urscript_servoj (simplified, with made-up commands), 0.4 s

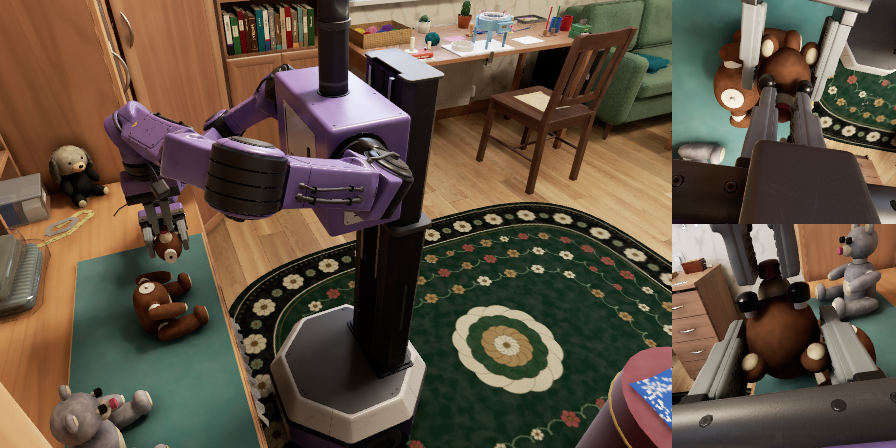R joints 40 45 117 107 137 42 -104, 440 31 154, 0 100 1, 100 0 1, 57. L joints 119 25 72 104 -36 -95 12, 439 32 211, 1 0 -100, -100 -1 -1, 15. Torso joints 667. Base. Camera 398 822 757, -31 -73 -61, -92 40 0
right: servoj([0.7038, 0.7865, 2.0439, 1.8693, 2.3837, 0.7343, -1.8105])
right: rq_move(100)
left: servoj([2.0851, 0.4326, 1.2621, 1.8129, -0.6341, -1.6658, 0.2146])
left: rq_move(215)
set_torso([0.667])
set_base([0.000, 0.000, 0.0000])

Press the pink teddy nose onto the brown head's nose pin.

right: servoj([0.7075, 0.7872, 2.0391, 1.8690, 2.3797, 0.7315, -1.8054])
right: rq_move(126)
left: servoj([2.0887, 0.4315, 1.2637, 1.8097, -0.6276, -1.6704, 0.2147])
left: rq_move(174)
set_base([0.000, 0.000, -0.0003])
